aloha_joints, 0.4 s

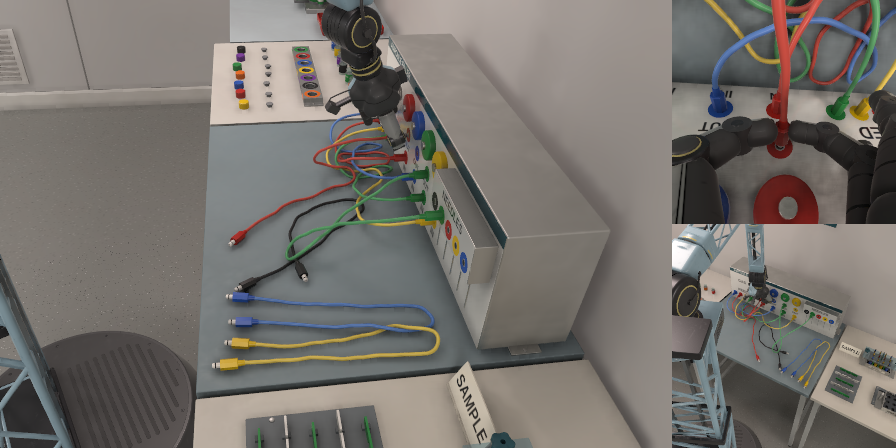R joints 19 67 1 103 -19 -15 -70, 740 -192 952, 41 -3 -91, 32 94 11, 9, tips 0 -18 158, 30 94 177, 0 14 161, -30 94 176. Torso joints 858. Camera 34 -1026 1566, 44 65 -62, 84 -54 3
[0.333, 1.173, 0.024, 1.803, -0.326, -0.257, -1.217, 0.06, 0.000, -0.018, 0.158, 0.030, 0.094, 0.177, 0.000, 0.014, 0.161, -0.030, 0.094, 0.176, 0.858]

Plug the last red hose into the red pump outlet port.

[0.346, 1.180, 0.035, 1.769, -0.339, -0.229, -1.214, 0.00, 0.000, -0.003, 0.148, 0.030, 0.094, 0.177, 0.000, -0.008, 0.148, -0.030, 0.094, 0.177, 0.858]
